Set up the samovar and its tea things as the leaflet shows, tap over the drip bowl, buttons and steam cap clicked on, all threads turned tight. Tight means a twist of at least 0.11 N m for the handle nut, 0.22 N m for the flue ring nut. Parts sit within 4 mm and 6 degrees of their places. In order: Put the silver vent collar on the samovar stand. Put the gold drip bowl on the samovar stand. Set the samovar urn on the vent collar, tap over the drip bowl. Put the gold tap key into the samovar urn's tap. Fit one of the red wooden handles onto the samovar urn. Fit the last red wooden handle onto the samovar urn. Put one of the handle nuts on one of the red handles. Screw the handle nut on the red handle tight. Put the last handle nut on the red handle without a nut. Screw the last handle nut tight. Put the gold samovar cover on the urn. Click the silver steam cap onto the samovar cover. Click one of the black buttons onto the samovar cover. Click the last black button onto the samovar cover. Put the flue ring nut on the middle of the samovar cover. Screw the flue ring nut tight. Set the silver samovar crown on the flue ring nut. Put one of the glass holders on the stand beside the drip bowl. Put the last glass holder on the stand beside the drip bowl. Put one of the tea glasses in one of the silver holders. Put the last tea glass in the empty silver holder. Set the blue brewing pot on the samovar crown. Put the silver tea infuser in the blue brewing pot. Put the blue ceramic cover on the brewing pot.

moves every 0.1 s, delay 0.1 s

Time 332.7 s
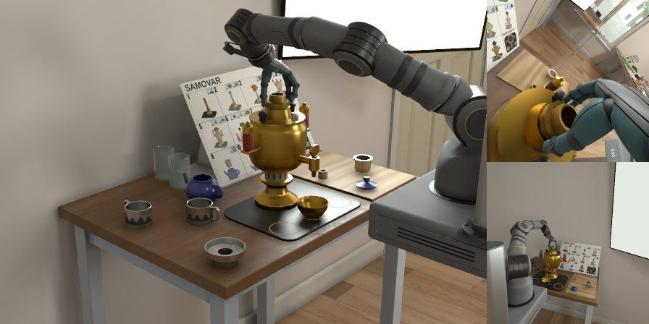C521 R520616664500600500585500553064t512500605i520577606m506577606e557571595

R501500500500499501500
R501500500500494501500
R501500500500487500500
R501500501500472500500
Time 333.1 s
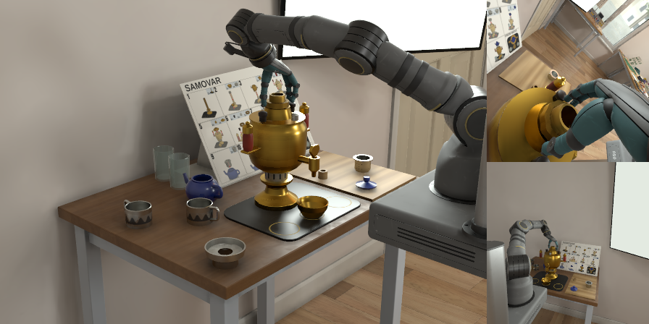C521 R520616664500600500583500556066t512499605i520578605m506579606e558570594

R501500501500456500500e520467466
R501499500500444500500
R501499500500440500500
R501500500500439500500
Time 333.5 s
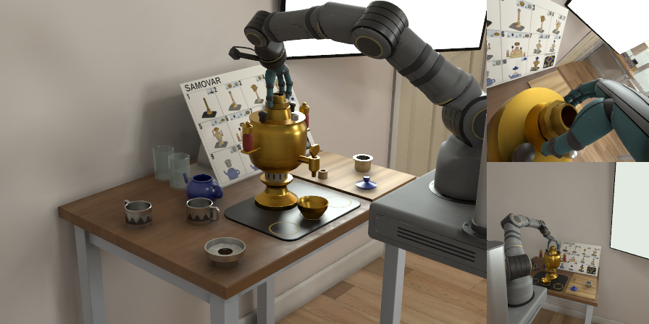C521 R520616664500600500540500592066t512499605i520578605m506579606e564560584

R501501500500439500500
R500501500500440501500
R500500501500442501500
R500498501500444501500
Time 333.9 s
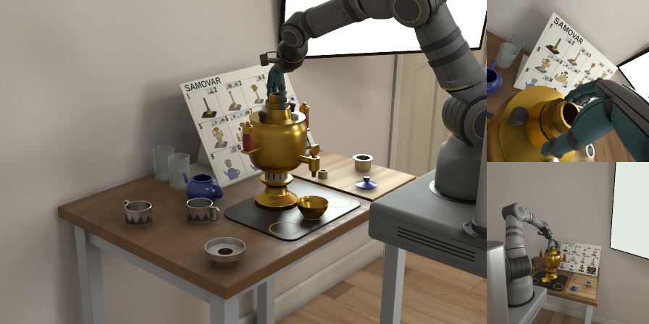C521 R520617664501600499465501594066t512499605i520578605m506579606e581546586

R501497501500447501500
R501497502500448501500
R500497502500446501500
R499498502500443502500
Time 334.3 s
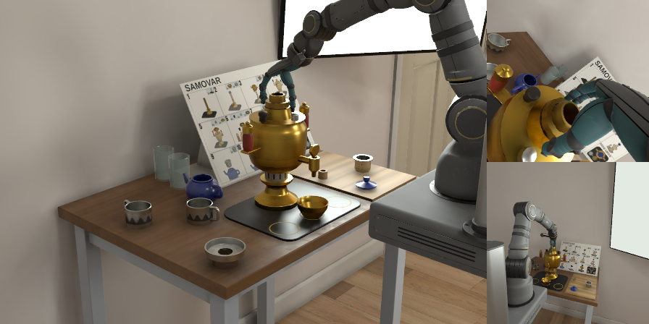C521 R521616664502600500410502544066t512499605i520578605m506579606e593542600

R499498501499441502500
R499499501498440502500
R499499501498439501500
R500500501499439501500e476537542
